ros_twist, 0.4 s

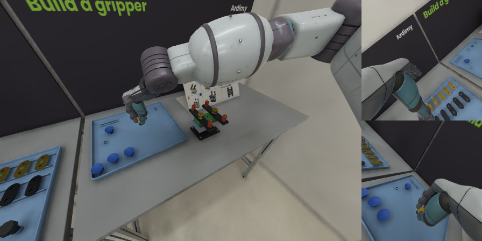R 639 44 123, 5 4 -100, 81 58 7, 5, tips 21 44 153, 34 69 155, 9 70 154. L 506 547 357, 0 0 -100, -100 0 0, 119, tips 21 14 152, 30 -130 154, 6 -130 154. Base. Head -15 42. Camera 237 -21 446, 72 -19 -67, -26 -97 0

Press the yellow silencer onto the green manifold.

right_twist: {linear: {x: -0.021, y: -0.227, z: 0.052}, angular: {x: 0.00, y: 0.00, z: -0.26}}
right_gripper: {position: 0.000}
right_thumb: {thumb_x: 0.000, thumb_y: 0.000, thumb_z: 0.000}
right_index: {index_x: 0.000, index_y: 0.000, index_z: 0.000}
right_middle: {middle_x: 0.000, middle_y: 0.000, middle_z: 0.000}
left_twist: {linear: {x: 0.000, y: 0.000, z: 0.000}, angular: {x: 0.00, y: 0.00, z: 0.00}}
left_gripper: {position: 0.119}
left_thumb: {thumb_x: 0.000, thumb_y: 0.000, thumb_z: 0.000}
left_index: {index_x: 0.000, index_y: 0.000, index_z: 0.000}
left_middle: {middle_x: 0.000, middle_y: 0.000, middle_z: 0.000}
cmd_vel: {linear: {x: 0.000, y: 0.000}, angular: {z: 0.000}}
head: {pan: 0.00, tilt: 0.00}
